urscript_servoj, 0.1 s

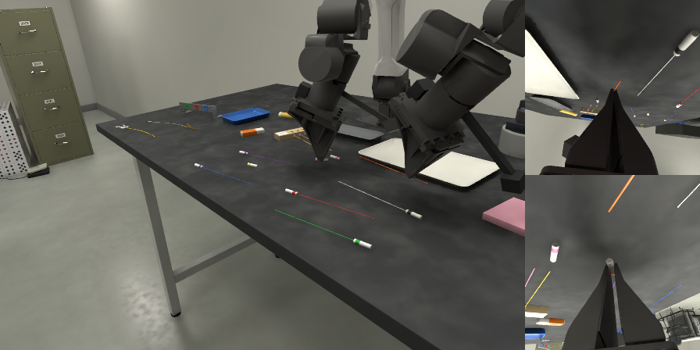R joints 26 11 113 48 113 72, 367 -181 879, 29 -30 -91, 73 68 0, 6. L joints 40 13 113 25 61 -42, 326 -3 894, 1 -65 -76, 100 0 1, 0. Camera 767 356 1142, -40 -82 -41, -88 47 -8
servoj([0.4581, 0.1983, 1.9690, 0.8399, 1.9802, 1.2537]) # right
rq_move(236) # right
servoj([0.7047, 0.2216, 1.9800, 0.4282, 1.0571, -0.7278]) # left
rq_move(255) # left

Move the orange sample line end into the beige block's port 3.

servoj([0.4600, 0.2695, 1.8903, 0.9672, 1.9996, 1.5400]) # right
rq_move(241) # right
servoj([0.6967, 0.2146, 1.9974, 0.4318, 1.0481, -0.7509]) # left
